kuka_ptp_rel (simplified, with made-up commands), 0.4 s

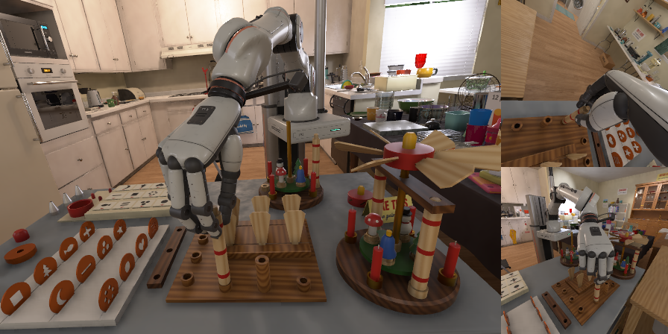R joints 31 60 45 -29 46 14, 795 -473 153, 1 -2 -100, 67 -75 3, 13, tips 22 48 178, 34 82 179, 9 82 179, -14 57 94, -31 56 84. Torso joints 540. Base. Camera 1154 -481 371, -92 19 -35, 23 97 -8

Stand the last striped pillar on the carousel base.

PTP_REL {A1 -0.02, A2 -0.16, A3 0.00, A4 -0.01, A5 0.18, A6 -0.09}
GRIP(0.0)
SET_thumb({thumb_x 1.3, thumb_y 14.2, thumb_z -3.2})
SET_index({index_x -0.6, index_y 0.6, index_z -1.4})
SET_middle({middle_x 0.3, middle_y -6.5, middle_z -2.5})
SET_ring({ring_x 0.0, ring_y 0.3, ring_z -3.7})
SET_little({little_x 0.5, little_y 1.0, little_z -3.8})
